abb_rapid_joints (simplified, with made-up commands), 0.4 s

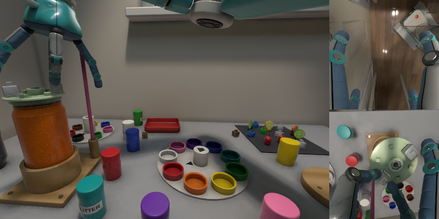R joints 91 43 -63 90 99 -91 70, 488 -99 209, 1 17 -99, 100 -7 0, 18, tips 0 -15 121, 76 0 122, 0 16 122, -76 0 122. L joints 96 71 -52 107 -64 113 -25, 389 266 340, 0 0 -100, 0 -100 0, 126, tips 0 73 123, 73 0 123, 0 -73 123, -73 0 123. Torso joints 393. Base. Head -42 16. Camera 147 -62 232, 71 -64 -28, -67 -74 0
T_ROB_R: MoveAbsJ [90.6,43.4,-63.3,89.8,99.3,-91.1,70.1], v10, fine, tool0;
T_ROB_R: g_MoveTo 17.5;
T_ROB_R: Set_thumb [0.0,-15.0,121.1];
T_ROB_R: Set_index [75.6,0.0,122.2];
T_ROB_R: Set_middle [0.0,16.0,121.8];
T_ROB_R: Set_ring [-75.6,0.0,121.5];
T_ROB_L: MoveAbsJ [96.2,70.8,-51.9,106.6,-64.0,113.0,-24.9], v10, fine, tool0;
T_ROB_L: g_MoveTo 126.1;
T_ROB_L: Set_thumb [0.0,72.7,123.1];
T_ROB_L: Set_index [72.8,0.0,123.1];
T_ROB_L: Set_middle [0.0,-72.8,123.1];
T_ROB_L: Set_ring [-72.8,0.0,123.1];
Set_torso [392.9];
Set_base [0.0,0.0,0.0];
Set_head [-41.9,16.0];

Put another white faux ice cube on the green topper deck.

T_ROB_R: MoveAbsJ [95.8,44.9,-60.0,87.1,103.8,-98.1,65.8], v200, fine, tool0;
T_ROB_R: g_MoveTo 21.6;
T_ROB_R: Set_thumb [0.0,-18.0,122.2];
T_ROB_R: Set_index [91.2,0.0,112.9];
T_ROB_R: Set_middle [0.0,17.6,122.6];
T_ROB_R: Set_ring [-88.1,0.0,115.4];
Set_base [0.1,0.0,0.0];
